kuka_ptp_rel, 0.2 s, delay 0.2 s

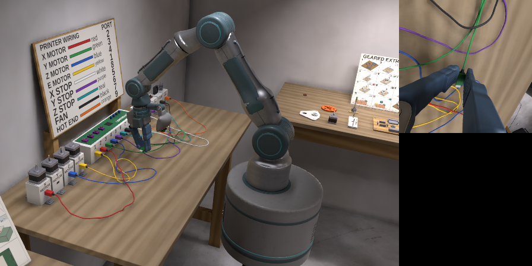R joints 3 31 107 1 52 -85, 515 -24 903, -16 2 -99, -98 15 16, 14. Torso joints 143. Base. Camera -115 1342 1701, 26 -86 -43, -94 -33 7

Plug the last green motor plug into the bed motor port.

PTP_REL {A1 -4.24, A2 0.50, A3 -1.74, A4 1.55, A5 0.76, A6 7.65}
GRIP(5.5)
